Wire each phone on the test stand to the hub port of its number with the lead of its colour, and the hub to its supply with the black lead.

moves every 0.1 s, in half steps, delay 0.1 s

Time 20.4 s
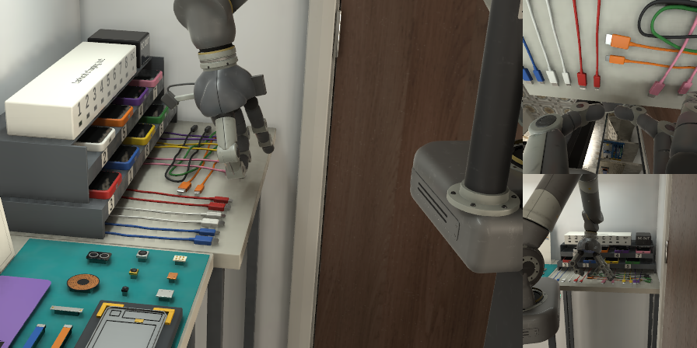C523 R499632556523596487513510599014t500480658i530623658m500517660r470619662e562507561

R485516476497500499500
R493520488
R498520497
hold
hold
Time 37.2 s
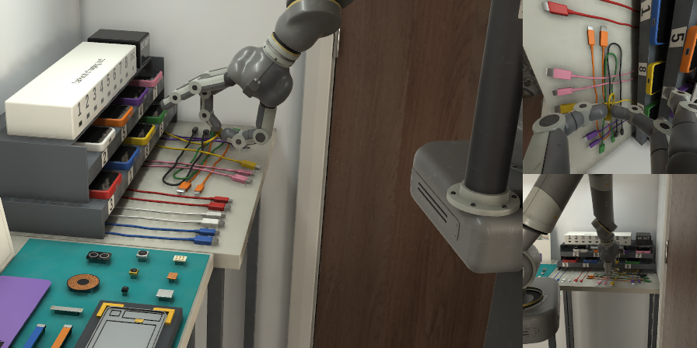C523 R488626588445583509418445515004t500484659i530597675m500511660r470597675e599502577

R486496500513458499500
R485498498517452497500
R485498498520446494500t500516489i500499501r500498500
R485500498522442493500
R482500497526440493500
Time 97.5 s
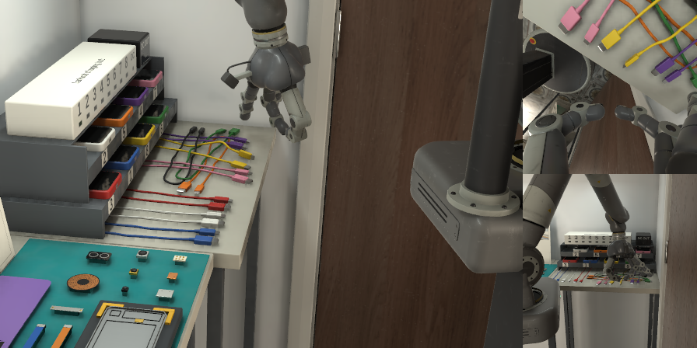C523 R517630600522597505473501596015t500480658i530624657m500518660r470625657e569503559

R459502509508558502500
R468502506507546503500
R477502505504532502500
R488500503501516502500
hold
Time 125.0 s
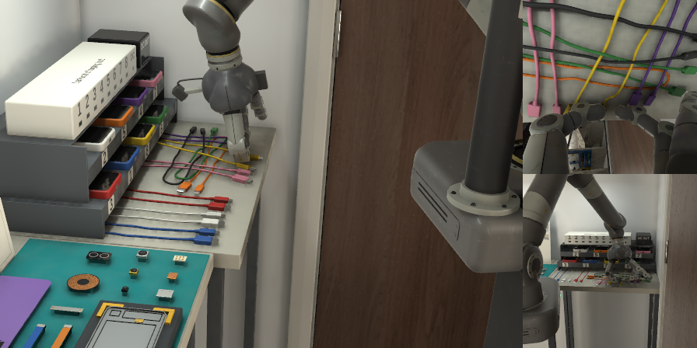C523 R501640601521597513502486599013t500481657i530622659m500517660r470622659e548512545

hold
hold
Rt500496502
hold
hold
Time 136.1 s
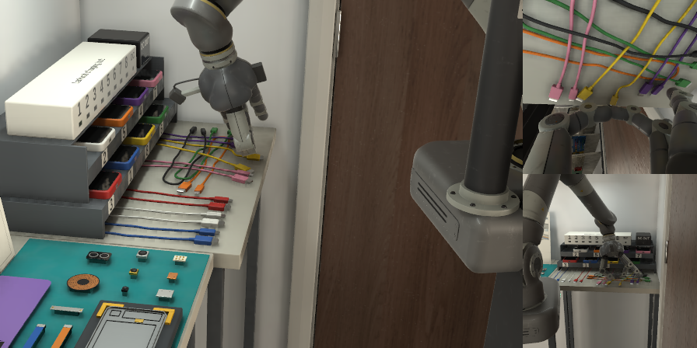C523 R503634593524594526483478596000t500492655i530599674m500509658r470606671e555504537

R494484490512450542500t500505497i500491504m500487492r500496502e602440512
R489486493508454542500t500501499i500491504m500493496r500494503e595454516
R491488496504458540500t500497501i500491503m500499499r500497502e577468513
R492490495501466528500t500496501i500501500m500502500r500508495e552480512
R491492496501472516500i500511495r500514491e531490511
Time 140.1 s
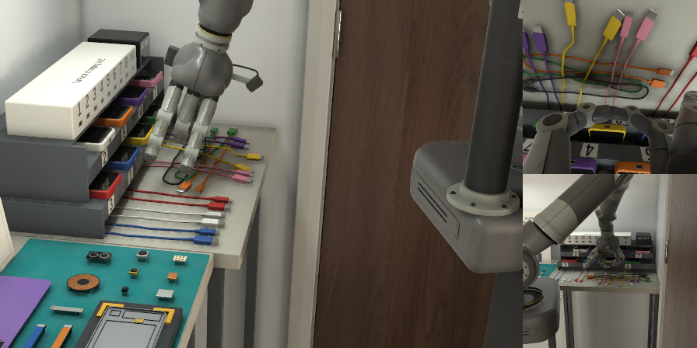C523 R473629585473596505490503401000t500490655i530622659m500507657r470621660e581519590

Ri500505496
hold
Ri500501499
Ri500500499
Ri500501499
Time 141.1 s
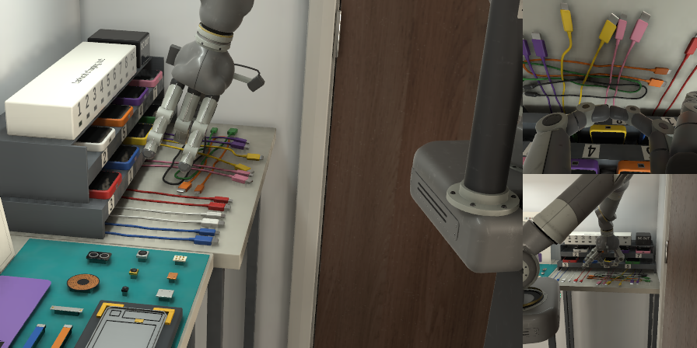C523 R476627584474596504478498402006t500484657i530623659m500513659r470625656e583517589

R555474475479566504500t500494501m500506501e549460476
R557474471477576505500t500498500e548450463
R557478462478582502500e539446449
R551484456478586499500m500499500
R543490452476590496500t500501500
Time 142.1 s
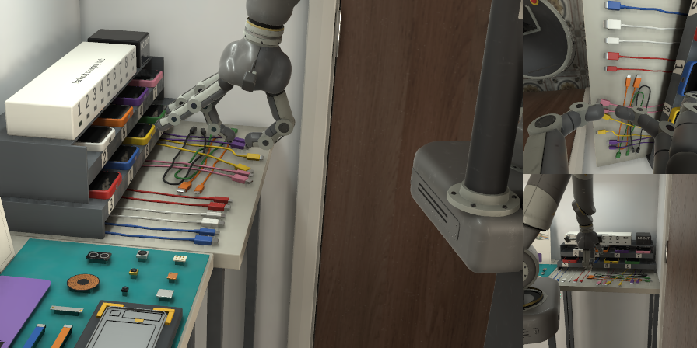C523 R500622560486599506407485532015t500479657i530623659m500518660r470625657e589495560

R514516451488596481500e452506483
R507518451489598479500e445514492
R499520461491594475500e437524504
R491522470493588474500e433534514
R486520481493578474500e437538520
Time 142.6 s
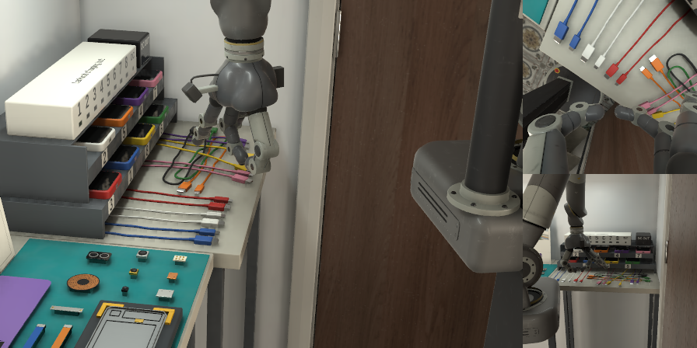C523 R502627549511599499468505595015t500479657i530623659m500518660r470625657e574500559

R484518486492566476500e446538522
R487524491494550483500e457536522
R492532495494536487500
R498532497496520493500
R499528498
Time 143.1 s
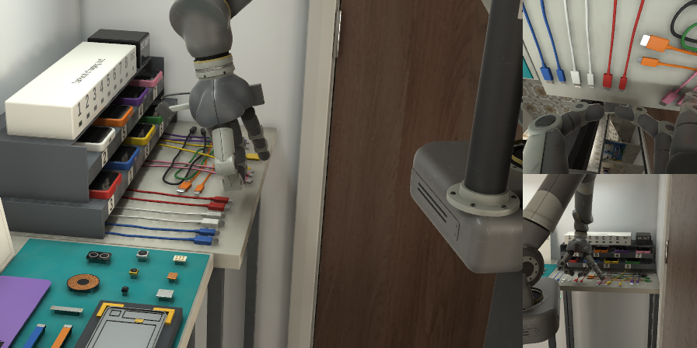C523 R499634546523596486513512598015t500479657i530623659m500518660r470625657e563509564

R500516500
hold
hold
R502500499i500504496
Ri500503497
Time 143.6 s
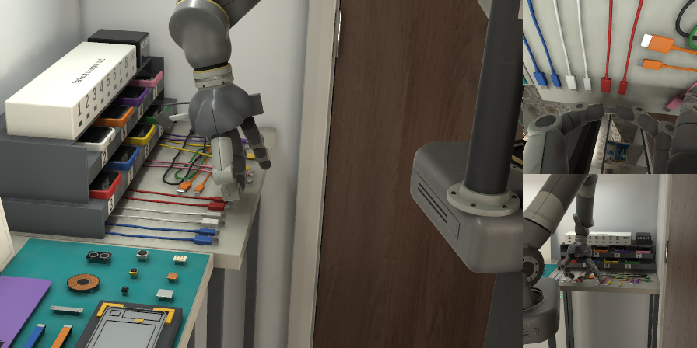C523 R499636546523596486513512599015t500479657i530623659m500518660r470625657e562510565

Rt500501500
R499500498
R498500489
R499500479
R497498473
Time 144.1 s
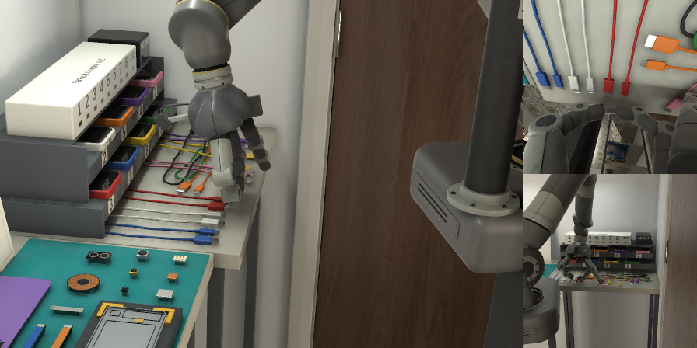C523 R499636544523596486513512599014t500480657i530623659m500518660r470625657e561510564

R497498469i500504496
R496500472
R497498481i500503497
R498482497
R499468513
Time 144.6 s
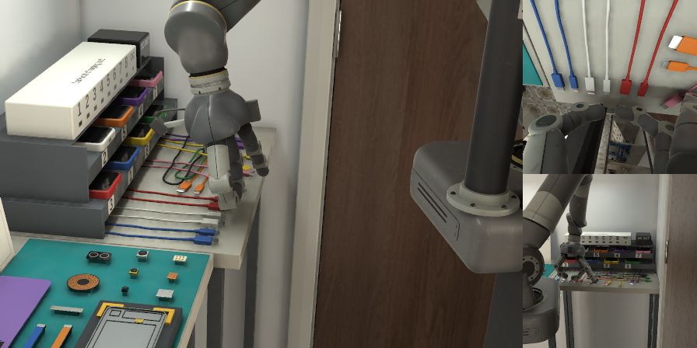C523 R498635538523596486512512599014t500480658i530623659m500518660r470625657e561509561

R506474539
R511492559
R510508557
R507516545
R503520524
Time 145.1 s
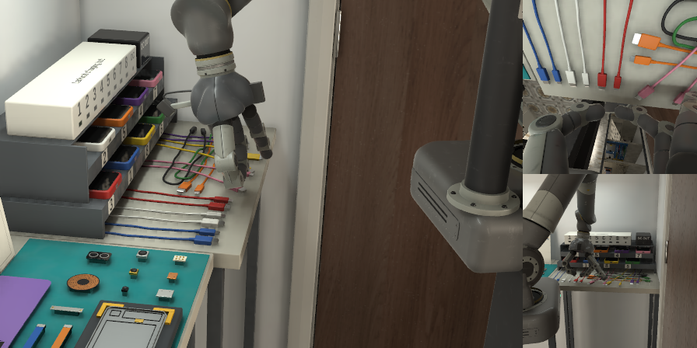C523 R500633551523596485512512598014t500480658i530623659m500518660r470625657e564508565

R503520508
R502514499
R501504497i500502498
R500502493i500502498
R499500484i500504497e499500503
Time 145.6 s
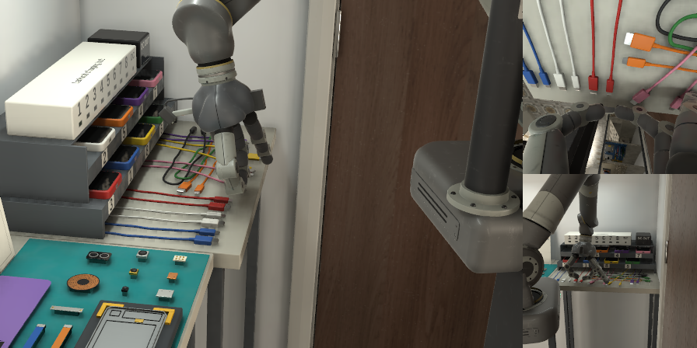C523 R500636551523596486512512599014t500480658i530622659m500518660r470625657e563509565

R500500474i500503497
R500500474
R500500477
R499496484i500500501
R498480497
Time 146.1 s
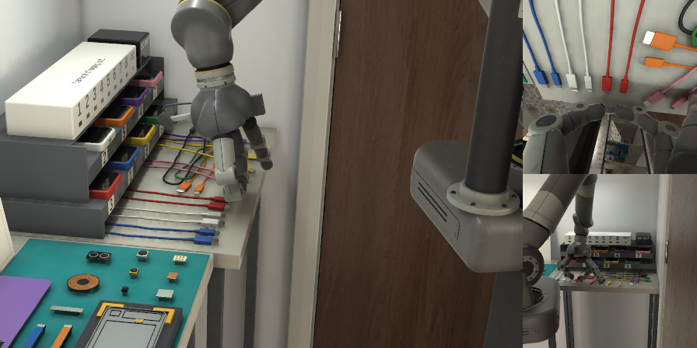C523 R500636545523596486512512599014t500480658i530626656m500518660r470625657e562509564

R497468514
R501476539
R507494557
R507508557
R508516542
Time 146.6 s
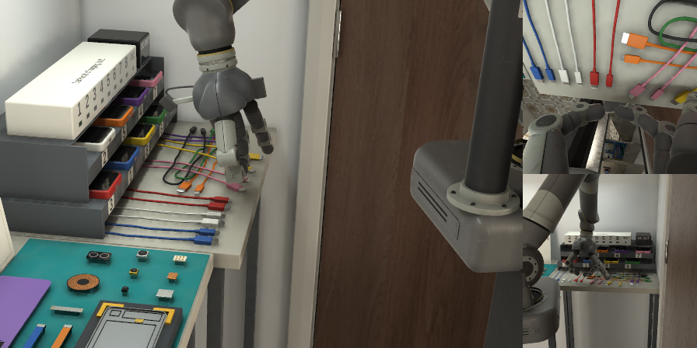C523 R501632555523596485513512598014t500480658i530624658m500518660r470625657e565508566

R504520521
R501520506
R500514500
R501504497
R501500490
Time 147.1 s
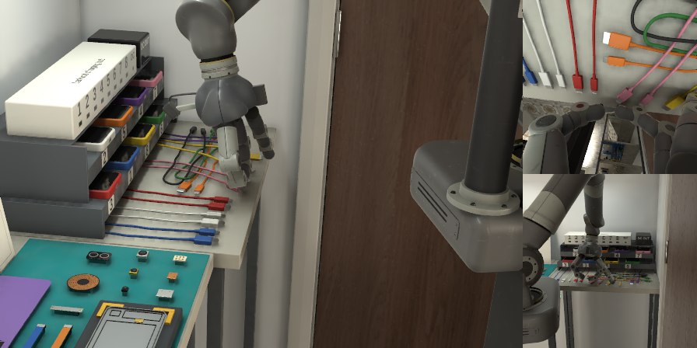C523 R501636558523596486512512599014t500480658i530624658m500518660r470625657e564510568

R498498482
R499498479
R498496482
R499484494e507496500
R498472508
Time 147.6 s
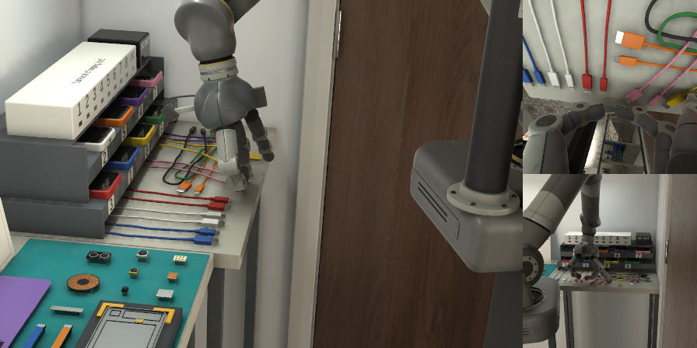C523 R501635554523596486512512599014t500480658i530624658m500518660r470625657e564509567

R503476531503500501500
R509490551506500501500
R515498569507500500500
R517500579509500499500
R519502583510500501500
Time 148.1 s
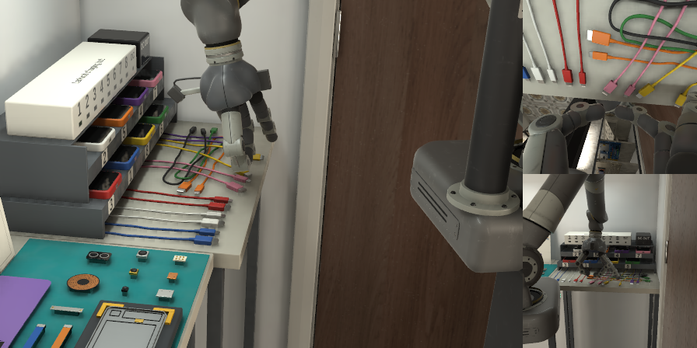C523 R503632569522597491512506599014t500480658i530624658m500518660r470625657e568507568

R519504583510500501500
R518502581510500501500
R516502575510500501500
R515502566510500501500e509504514
R512502554507500500500e509506514
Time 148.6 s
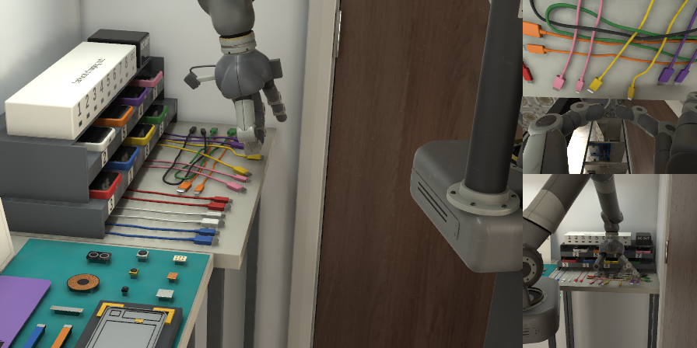C523 R507632590521598499513498599014t500480658i530624658m500518660r470625657e571508572

R507500531504500500500
hold
hold
hold
R503500512503500501500
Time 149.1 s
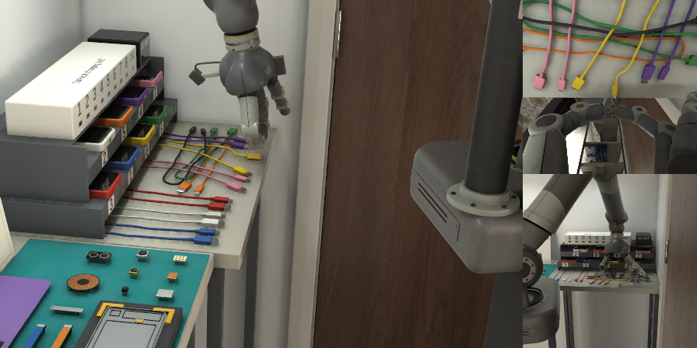C523 R508632594521598501513496599014t500480658i530624658m500518660r470625657e572508572

R505500523
R503500517
R501502506
hold
hold
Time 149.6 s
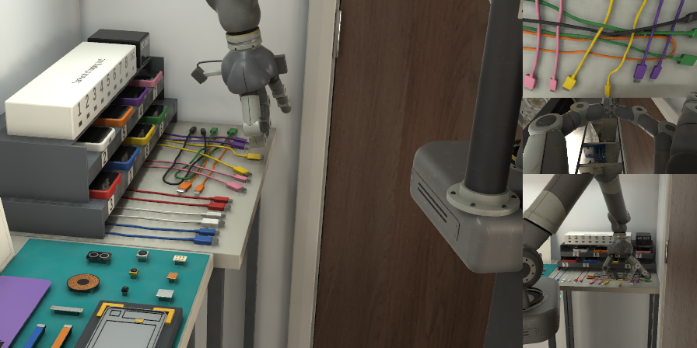C523 R509633598521598502513495599014t500480658i530624658m500518660r470625657e572509573

hold
R488504500500498500500t500501500m500498499r500499501
R477510500t500503499i500498501m500495498r500496504
R469514503502498499500t500501500i500500499m500498499r500499500
R471516502t500503499i500499501m500496498r500497502
R479520501500498500500t500500501i500504496m500500501r500501499
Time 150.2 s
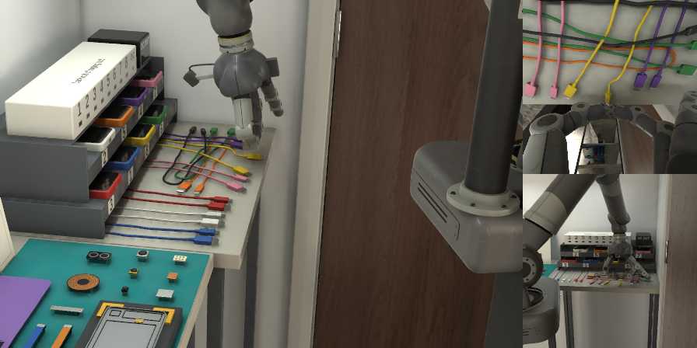C523 R503635598522598503511495599010t500482657i530620661m500515659r470622659e567513574

R490524499m500501502r500505496
R496520500i500505496m500502502r500505496
R500514500r500504496
R501508502
hold
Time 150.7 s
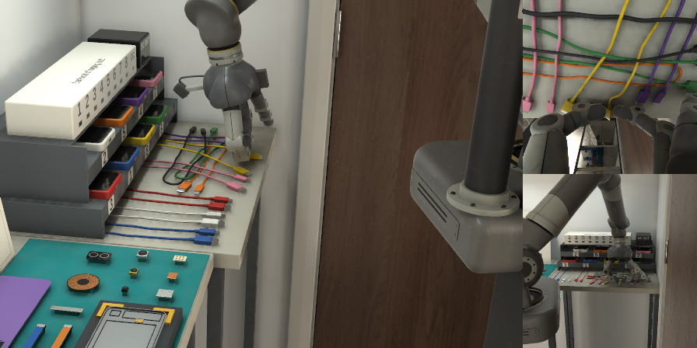C523 R501640598522598503510495599010t500482658i530624658m500515660r470623659e564515576

Rr500504496
Rr500503497
Rt500504500m500497500
Rt500503499i500498501m500496498
Rt500503500i500499500m500497500r500504496
Rt500502499i500499501m500496498r500504497
R501500502t500501500i500502499m500500501r500505496
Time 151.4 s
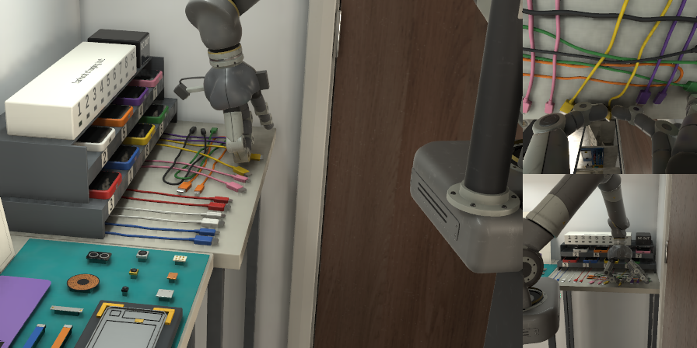C523 R501640598522598503510495599005t500485658i530623658m500512659r470620661e564515576

R501502502t500501499i500499501m500497499r500503497
R501504502t500502499i500493506m500497499r500496503
R500506500t500501499r500493506
R500506500t500501500i500492506r500495504
R502506499i500492506
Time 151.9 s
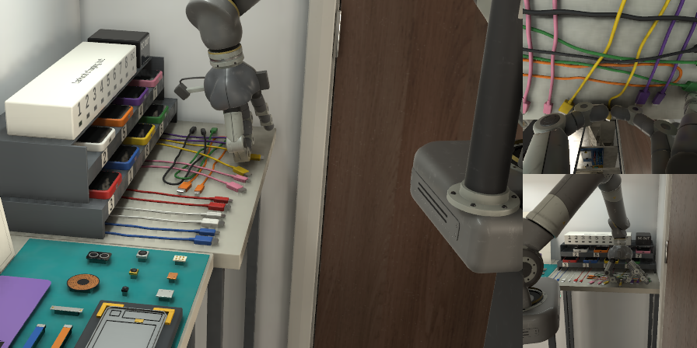C523 R501641599521598503511494599002t500486656i530621660m500511660r470616665e564516576

Rm500498499r500500499
R501506497i500492506r500501499
Rt500499501i500493505m500499500r500499500
Ri500495504
Ri500497503r500501499
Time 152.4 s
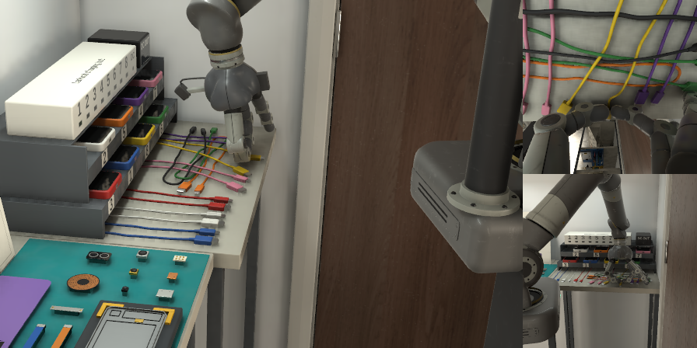C523 R501641599521598504511493599001t500487656i530619661m500511660r470614665e564515576

Ri500498502r500504497
Ri500499501r500505497
Ri500501499r500504497
Rm500500499r500503498
Rm500501500r500502498
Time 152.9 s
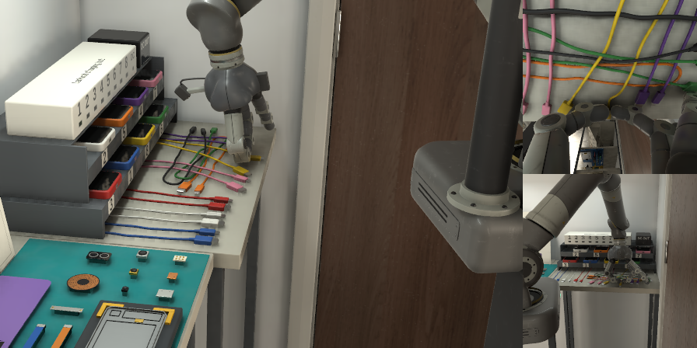C523 R501641599521598504511494599001t500487656i530621660m500511660r470619662e564515576

Rt500498502i500501499m500502500r500505496
Rt500497502i500502498m500502500r500505496
Ri500502498m500502500r500505496
Rt500496502i500502498r500504496
Ri500502498
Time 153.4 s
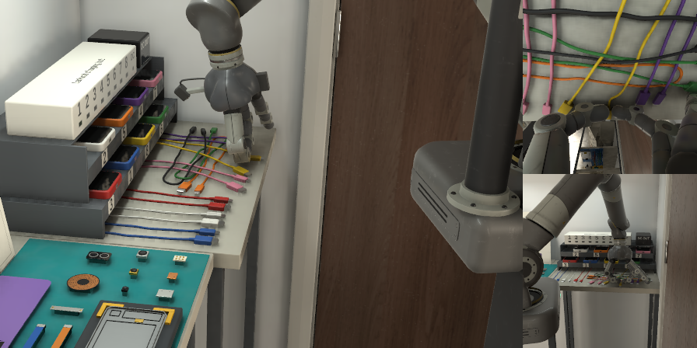C523 R501641599521598503510494599004t500487656i530624658m500513660r470623658e564516576

Rt500495503i500501499r500502498
Rr500504496
Rt500495504
hold
Rt500495504
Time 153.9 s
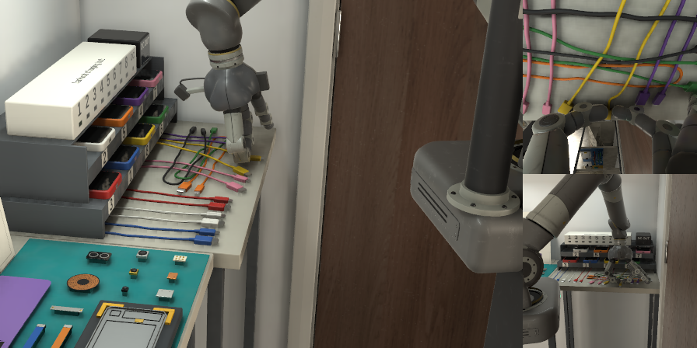C523 R501641599521598503510495599006t500485656i530625656m500514660r470622660e564516576

Rt500495504
hold
Rt500495504
hold
Rt500494505
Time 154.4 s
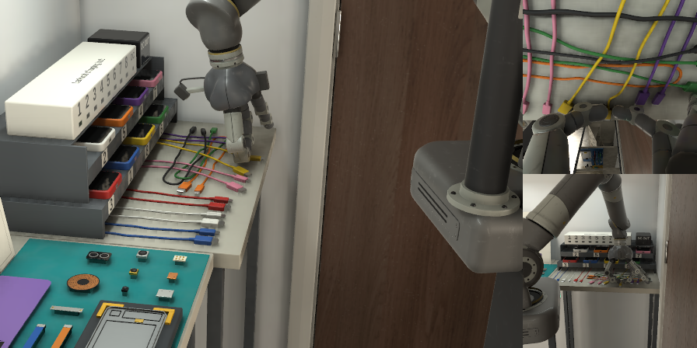C523 R501641599521598503510495599006t500485657i530625656m500514660r470622660e564516576

hold
hold
hold
hold
Rt500494505
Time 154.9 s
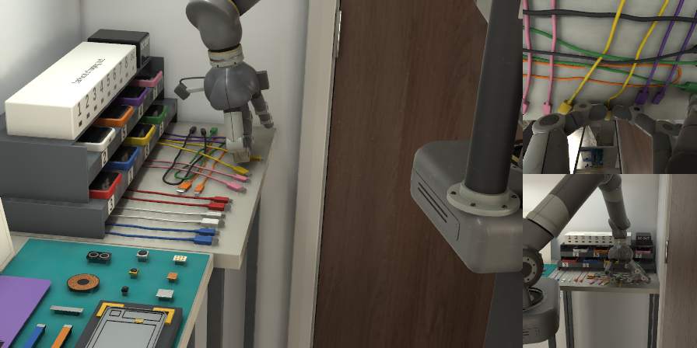C523 R501640599521598503510495599007t500484657i530625656m500514660r470622660e564516576

hold
hold
R501508494
R501506494
R501506494
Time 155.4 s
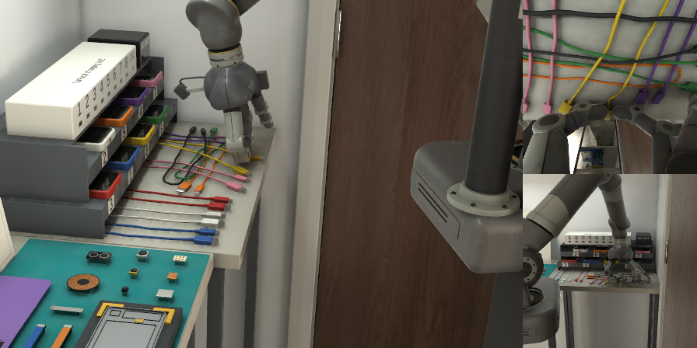C523 R501640598521598503510495599007t500484658i530625656m500514660r470622660e564516576

R502508496
Rt500501500i500499501
hold
Rt500501499
Rt500501499
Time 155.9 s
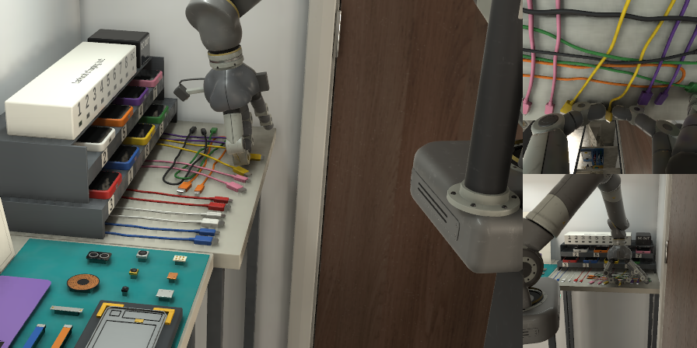C523 R501641598521598503510495599009t500482660i530625656m500514660r470622660e564516576

Rt500501499
Rt500501499
R500502500t500501499
hold
Ri500499502
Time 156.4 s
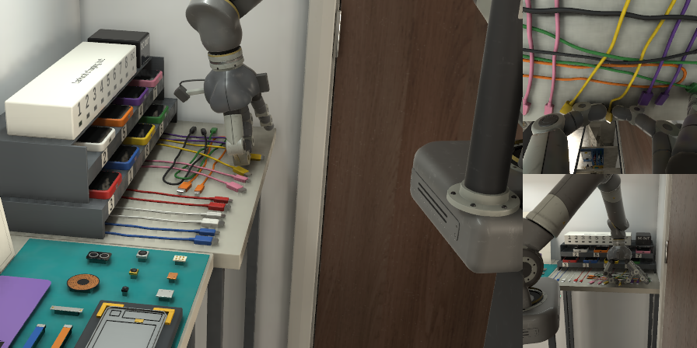C523 R501641598521598503511494599008t500483658i530625656m500514660r470622660e564516576

hold
Ri500498502
hold
Ri500497503
Ri500497503
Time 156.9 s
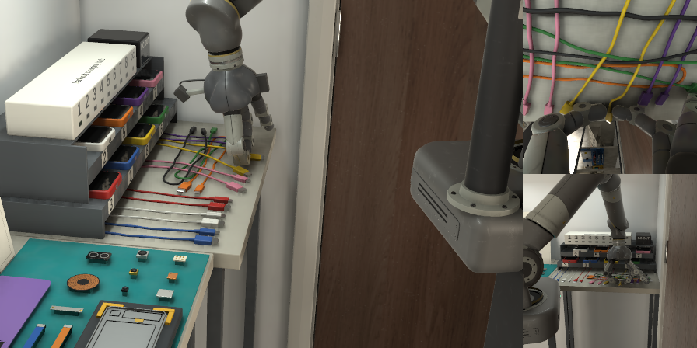C523 R501641598521598504511494599008t500483658i530624657m500514660r470622660e564516576

hold
hold
R502500499500500500500i500497503
R504498500
R504498500500498500500
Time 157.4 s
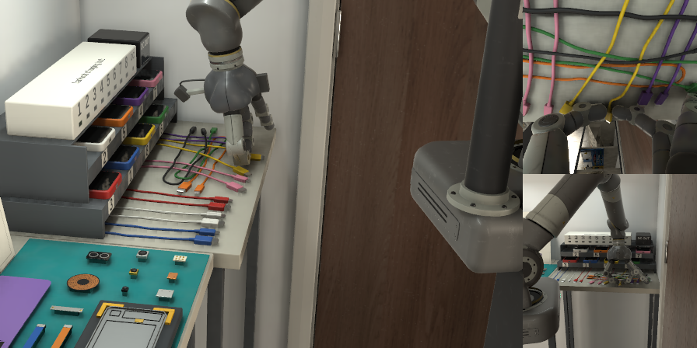C523 R502641598521598504511493599008t500483658i530623659m500514660r470622660e564515575

Ri500499501
Ri500501498
Ri500502498
Ri500502498
hold
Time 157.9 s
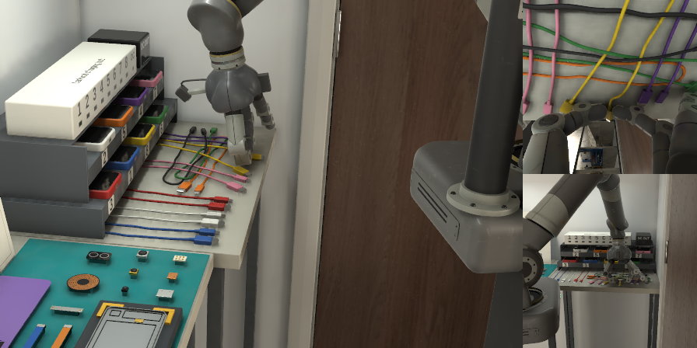C523 R502641598521598505510493599008t500483658i530621661m500514660r470622660e565515575

Ri500504496
Ri500504496
R500500500t500502500i500505495m500498500r500503497
Rt500505500i500504496m500495500
hold
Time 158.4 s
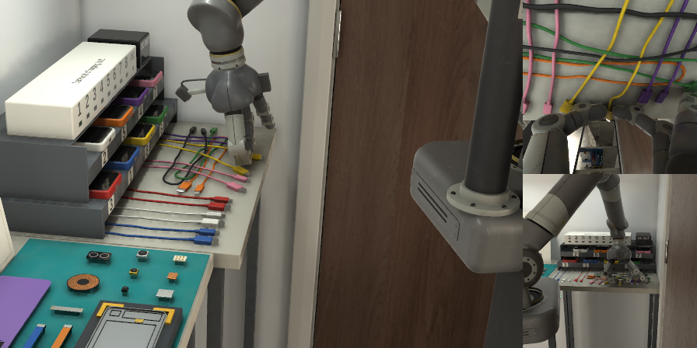C523 R502641598521598505510493599006t500484658i530621660m500513660r470621660e565515575

Rt500501499i500503497m500498499
R500500500t500506495i500501499m500489493r500501499
Rt500509493i500497503m500484490r500497503
Rt500511492i500493505m500484489r500493505
R500502500t500513491i500491507m500483490r500492506
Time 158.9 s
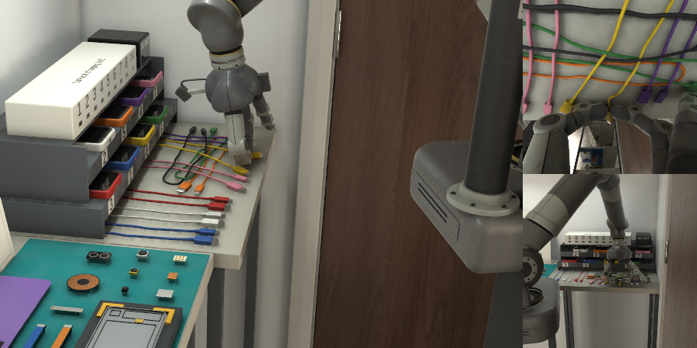C523 R502641598521598505510493599003t500484659i530620662m500510658r470618663e565515575

R500504500496500500500t500515490m500482489r500492506
R500504500i500492505r500492505
R501504502496502500500t500515489i500493505r500493504
Ri500493505r500496502
R502506499494500499500i500492505r500494503
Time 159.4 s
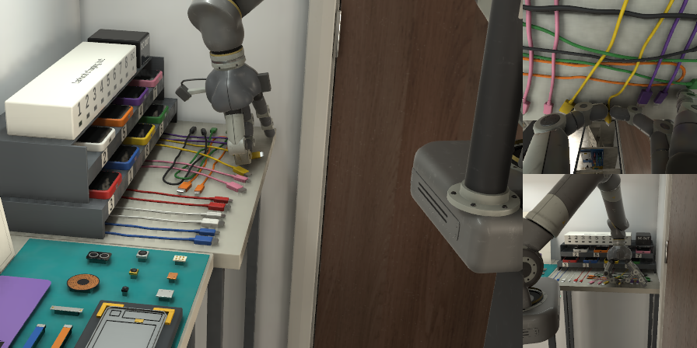C523 R502641598521598503511495599002t500485659i530614666m500510658r470606671e565515576

Ri500493505m500482490r500493504
hold
Ri500492505r500495503
Ri500493505r500497501
hold
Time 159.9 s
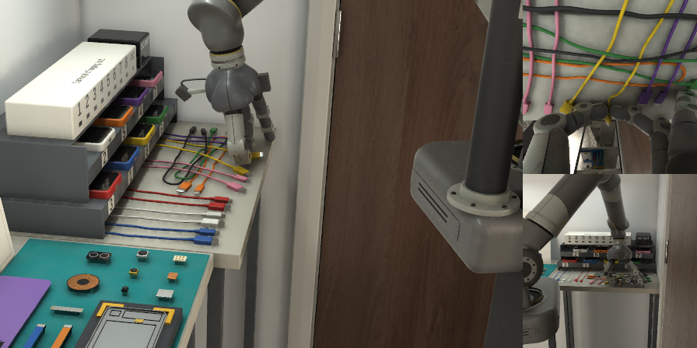C523 R502641598521598503511494599002t500485659i530614666m500510658r470598675e565515576

Ri500492505m500483490
Ri500493504r500497501
hold
Rt500515488i500492505
hold
